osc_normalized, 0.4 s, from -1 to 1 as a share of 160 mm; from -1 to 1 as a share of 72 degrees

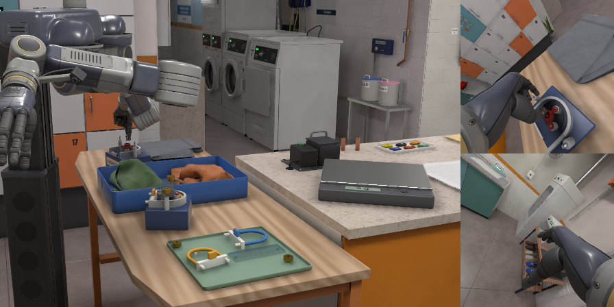R 83 -627 426, 0 -34 -94, 14 -93 34, 96, tips 15 -12 123, 21 106 124, 4 106 125, -13 107 122, -28 104 102. L 15 794 149, 0 0 -100, 35 -94 0, 18, tips 15 -24 125, 15 -71 125, 7 -44 74, -10 -40 66, -21 -39 59. Base. Camera 451 -1596 699, 0 97 -26, 100 1 1

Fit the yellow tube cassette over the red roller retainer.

[0.000, -0.003, -0.001, 0.000, 0.000, 0.000, -1.00, 0.000, 0.000, 0.000, 0.000, 0.000, 0.000, 0.000, 0.000, 0.000, 0.000, 0.000, 0.000, 0.000, 0.000, 0.000, -0.001, -0.002, 0.032, 0.000, 0.000, 0.000, 0.59, 0.000, 0.000, 0.000, 0.000, 0.000, 0.000, 0.000, 0.000, 0.000, 0.000, 0.000, 0.000, 0.000, 0.000, 0.000, 0.000, 0.000, 0.000]
